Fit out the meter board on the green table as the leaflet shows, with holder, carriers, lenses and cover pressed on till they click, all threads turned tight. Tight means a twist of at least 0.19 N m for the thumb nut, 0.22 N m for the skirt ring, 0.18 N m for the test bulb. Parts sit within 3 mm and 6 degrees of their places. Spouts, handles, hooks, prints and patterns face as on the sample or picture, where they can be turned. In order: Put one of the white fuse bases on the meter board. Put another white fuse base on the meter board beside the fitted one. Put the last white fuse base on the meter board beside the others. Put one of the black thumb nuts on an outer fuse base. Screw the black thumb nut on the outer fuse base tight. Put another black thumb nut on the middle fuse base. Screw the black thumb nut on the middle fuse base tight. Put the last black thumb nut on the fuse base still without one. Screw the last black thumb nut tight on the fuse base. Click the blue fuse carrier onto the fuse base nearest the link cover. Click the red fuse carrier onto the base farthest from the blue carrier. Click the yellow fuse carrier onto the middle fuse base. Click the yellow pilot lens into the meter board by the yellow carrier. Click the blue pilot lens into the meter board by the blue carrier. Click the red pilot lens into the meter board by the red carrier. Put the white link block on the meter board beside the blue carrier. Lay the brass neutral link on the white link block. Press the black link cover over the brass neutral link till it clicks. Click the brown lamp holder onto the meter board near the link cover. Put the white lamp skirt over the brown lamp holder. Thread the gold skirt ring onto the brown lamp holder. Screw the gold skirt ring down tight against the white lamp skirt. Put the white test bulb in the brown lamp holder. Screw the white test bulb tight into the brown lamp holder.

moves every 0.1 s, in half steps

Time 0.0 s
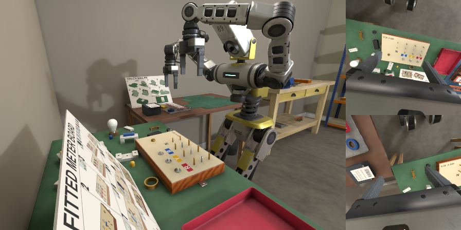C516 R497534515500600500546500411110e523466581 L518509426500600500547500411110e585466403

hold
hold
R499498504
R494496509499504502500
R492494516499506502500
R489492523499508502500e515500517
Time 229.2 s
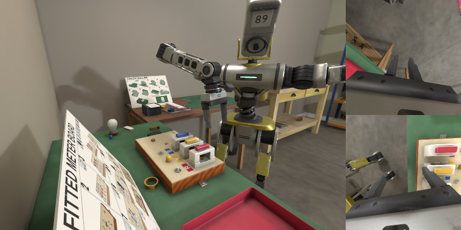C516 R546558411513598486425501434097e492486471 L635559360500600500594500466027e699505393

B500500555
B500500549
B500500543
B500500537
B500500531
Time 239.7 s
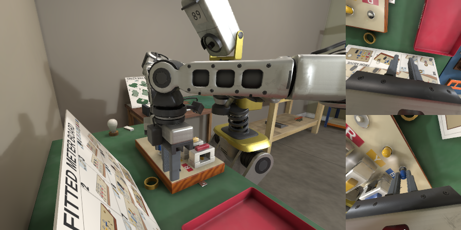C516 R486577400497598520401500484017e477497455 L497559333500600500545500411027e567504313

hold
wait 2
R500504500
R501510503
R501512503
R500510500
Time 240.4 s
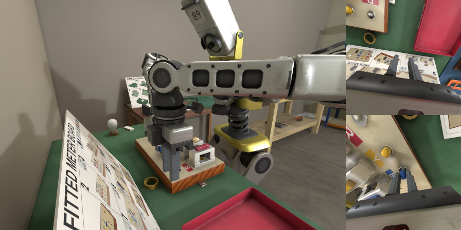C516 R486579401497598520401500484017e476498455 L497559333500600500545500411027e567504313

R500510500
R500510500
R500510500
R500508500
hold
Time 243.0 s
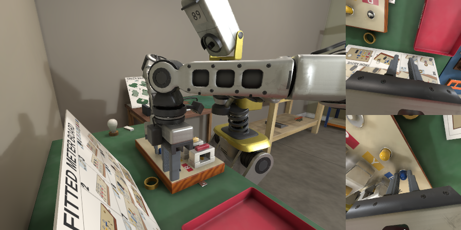C516 R486582400497598520401500484027e476499454 L497558333500600500545500411027e567504313

hold
hold
hold
hold
R500484500 L503488495501494498507
R499466502 L508478490501486498500
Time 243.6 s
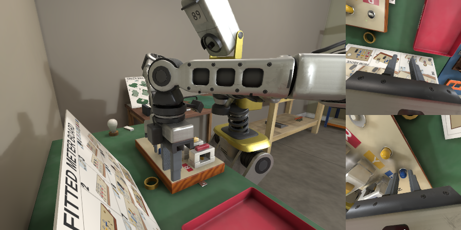C516 R486579400497598520401500484026e476498455 L498557333500600500547500412034e567504313

R497442505 L511478483502476496500
R491430511 L517486477504468493500
R474440534 L520494472506462494500
R458464559e481468560 L520500472506462494500
R451492571 L518502471506462494500
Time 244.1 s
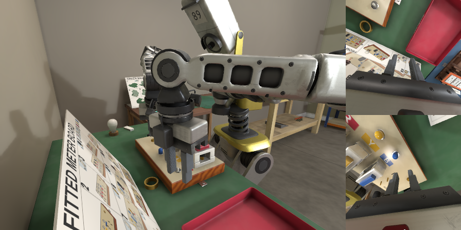C516 R480566409496598520401500484026e474490464 L503555326505600505572500430034e571506313

R452510570 L518504471506462494500
R465514551 L519506469506462494500
R478510531 L517508468505462496500
R490506515 L517510468506462497500
L518510467506462497500
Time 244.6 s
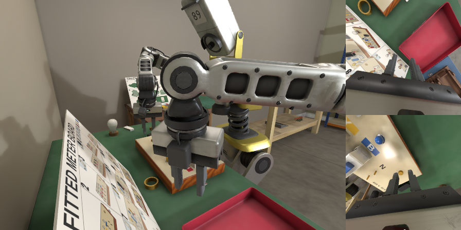C516 R473568419497598520401500484026e470489475 L507556318506599513592500460034e575509313

L517512466506464497500
L515512465508464498500
L513514464508462498500
L512514461507462499500
L511516460507462499500
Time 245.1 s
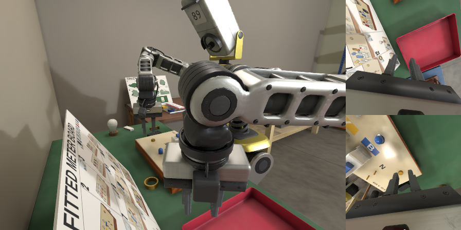C516 R473568419497598520401500484026e470489475 L511560308501598522600500493034e580512314

L508516461507462499500
L506514460507462499500
L504514459506462501500
L503516458506462501500
L498516458508464502500
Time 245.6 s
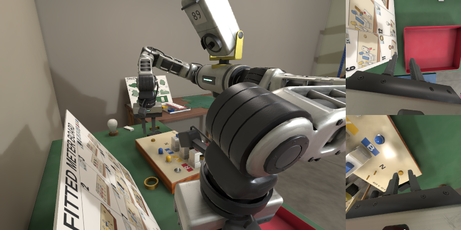C516 R473568419497598520401500484026e470489475 L512564297492596527596499528034e582514314

L494516458507464504500
L492516457505462503500
L487516457505462503500
L484516455507462504500
L479514454506462506500
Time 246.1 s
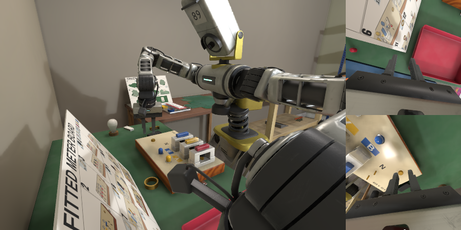C516 R473568419497598520401500484026e470489475 L509568286480594529581499559034e579513313

L477514455504462505500
L472514455504462505500
L468516455503462506500
L465516456503464506500
L463516455503464506500
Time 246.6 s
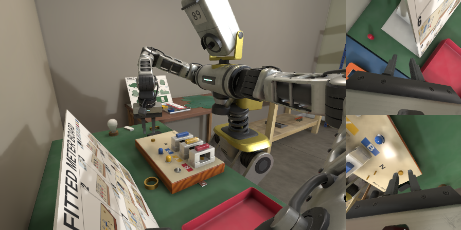C516 R473568419497598520401500484026e470489475 L501572274466591523556500583034e571513313

L459516454503462506500
L454516454502462508500e451502502
L451516457502462508500e448506503
L451516457502462508500e448510508
L451516461502462508500
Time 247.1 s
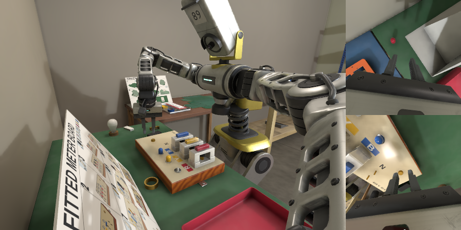C516 R473568419497598520401500484026e470489475 L489576262453588512524499597034e557514313

L450514466501462507500
L449512472501462507500
L453510478500462509500
L457506487498462508500
L461504497498462508500
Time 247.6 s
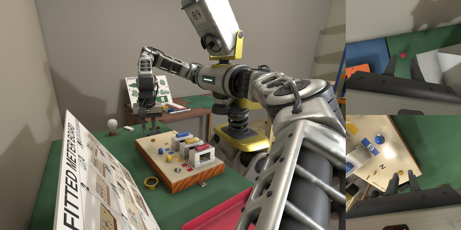C516 R473568419497598520401500484026e470489475 L477579257446584494489500599034e550517315

L462502507498462508500
L467504514498464508500
L479514513499476506500
L491524509500488504500e505510498
L496522503e501516498
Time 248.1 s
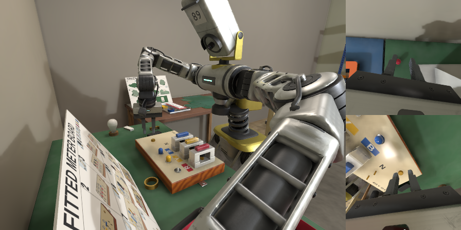C516 R473569419497598520401500484026e470489475 L470583259444581481468500595034e553514314

L500510500500498500500e501510498
L500500500e501502498
hold
hold
hold
L507506492
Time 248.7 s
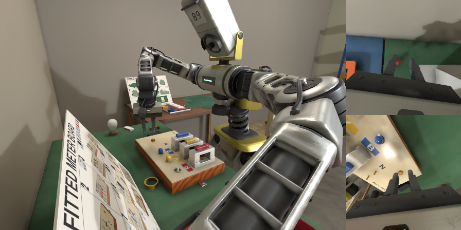C516 R473568419497598520401500484026e470489475 L470583259445581481467500594034e553516314

L510512485
L509526487
L504534493
L502532496
L499522497
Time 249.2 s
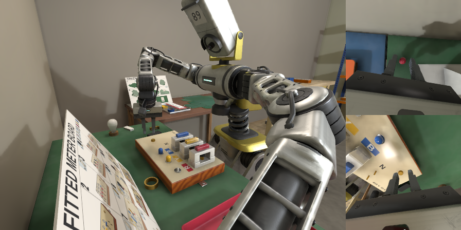C516 R473568419497598520401500484026e470489475 L472590257445581481467500594034e551520315

L500510500
L500504500
L500500500
L500500500500500500466
hold
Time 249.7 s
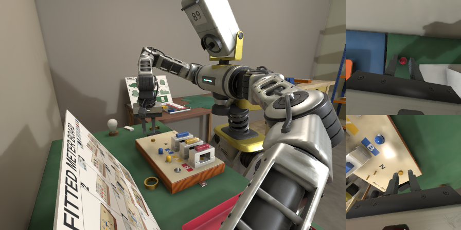C516 R473568419497598520401500484026e470489475 L472591257445581481467500594017e550521315

hold
hold
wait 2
L504480500500502500500
L514458503500506500500
L547446510500518500500
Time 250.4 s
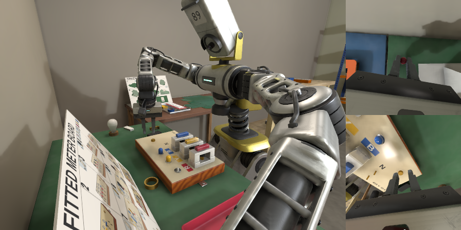C516 R473568419497598520401500484026e470489475 L473587257444581482469500595017e553518314

L579448518500530500500
L597452531500536500500
L596458546500540500500
L589462563500542500500
L578466578503542499500
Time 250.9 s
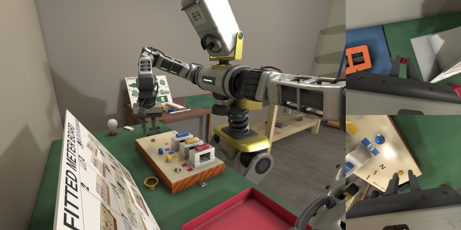C516 R473568419497598520401500484026e470490475 L496575266441581499499501600017e581516314

L565470593503540499500
L553474602501540498500
L539478611500542500500
L527484617500542500500
L516488621501540498500
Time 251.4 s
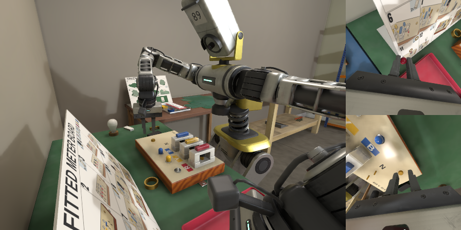C516 R473568419497598520401500484026e470490475 L509568293445581520535501594017e600520320

L508492621503540499500e525508514
L501494622503540499500e514506508
L497498622502540501500e504502502
L492500621500538500500e495498497
L489500619500538500500e484498491
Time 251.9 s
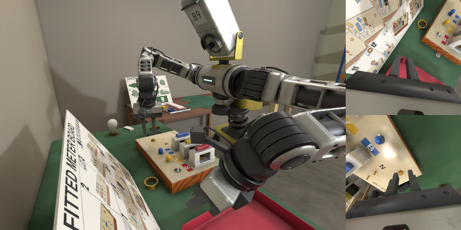C516 R473568419497598521401500484026e470489475 L509567325455581538565501576017e603521322

L485502618501538498500
L485504618503538499500
L485506618502536501500
L485508615502536501500
L484514612500536500500
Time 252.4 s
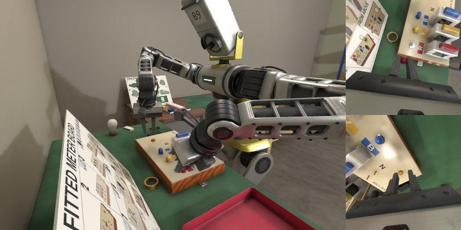C516 R473568419497598520401500484026e470489475 L505568356471581551587500550017e592518316

L484520603500534500500
L491532570500524500500
L495538534
L497528510502502501500
L499512502
